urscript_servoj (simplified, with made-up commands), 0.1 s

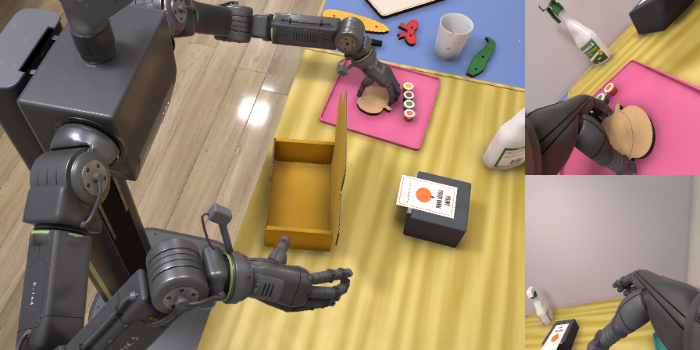R joints 23 70 13 127 78 -67 80, 474 -278 410, 37 74 -56, 91 -40 9, 81, tips 13 -10 103, 18 89 104, 3 90 105, -11 90 102, -24 88 86. L joints 18 47 -10 83 52 -58 -7, 554 417 15, 1 0 -100, -99 14 -1, 73, tips 13 5 104, 18 -78 105, 3 -83 105, -11 -79 102, -23 -80 90. Torso joints 782. Base. Camera 479 -613 1091, -13 55 -82, 98 22 0
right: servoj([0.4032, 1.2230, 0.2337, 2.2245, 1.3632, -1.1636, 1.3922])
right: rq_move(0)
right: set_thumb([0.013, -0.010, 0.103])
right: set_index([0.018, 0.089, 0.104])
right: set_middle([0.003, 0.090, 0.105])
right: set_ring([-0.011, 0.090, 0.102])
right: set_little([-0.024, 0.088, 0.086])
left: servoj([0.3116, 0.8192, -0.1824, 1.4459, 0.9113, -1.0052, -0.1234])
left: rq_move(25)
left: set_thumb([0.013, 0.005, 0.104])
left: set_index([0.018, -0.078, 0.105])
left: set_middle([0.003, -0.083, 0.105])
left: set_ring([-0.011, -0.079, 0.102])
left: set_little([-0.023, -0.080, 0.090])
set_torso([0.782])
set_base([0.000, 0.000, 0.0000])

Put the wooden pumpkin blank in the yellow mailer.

right: servoj([0.4059, 1.2240, 0.2299, 2.2236, 1.3629, -1.1625, 1.3927])
left: servoj([0.3115, 0.8211, -0.1822, 1.4455, 0.9167, -1.0067, -0.1291])
left: rq_move(80)
left: set_thumb([0.013, -0.019, 0.105])
left: set_index([0.018, -0.071, 0.106])
left: set_middle([0.003, -0.078, 0.105])
left: set_ring([-0.011, -0.078, 0.102])
left: set_little([-0.023, -0.077, 0.091])
